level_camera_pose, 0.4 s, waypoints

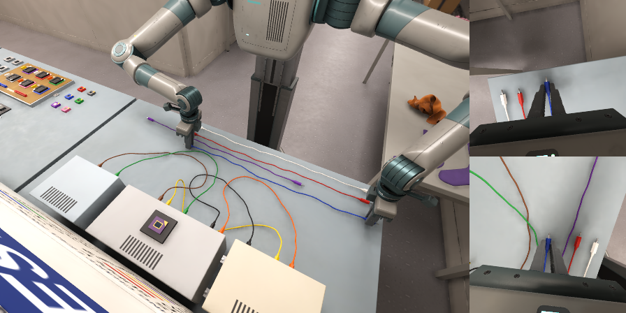R -195 709 626, -16 99 6, 33 0 94, 12. L 470 702 282, 15 99 -8, -47 0 -88, 12. Base. Camera 729, 1 78 62, 100 -1 0
R451677407484599506533500594012 L618676320515599492453500412012 B500500500

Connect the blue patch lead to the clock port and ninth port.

R448666404482598501517502598000 L597659324511599487437497422000
